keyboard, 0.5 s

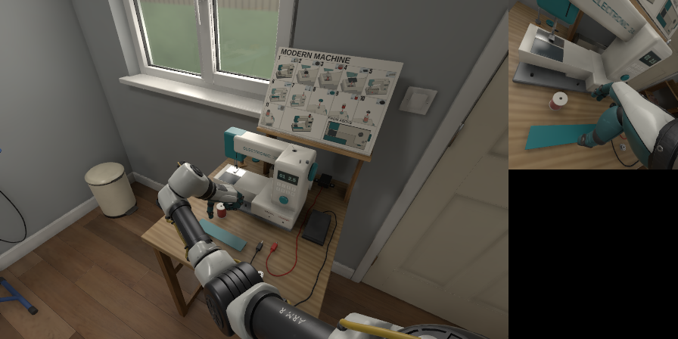R -80 584 536, 1 100 3, 83 -2 56, 85, tips 15 -3 124, 24 97 126, 6 97 126, -10 40 66, -21 39 59. Base. Head -33 34. Camera 1415, 2 61 79, 100 -4 0

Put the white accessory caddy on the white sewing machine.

> d1 B -62 -98 8.2
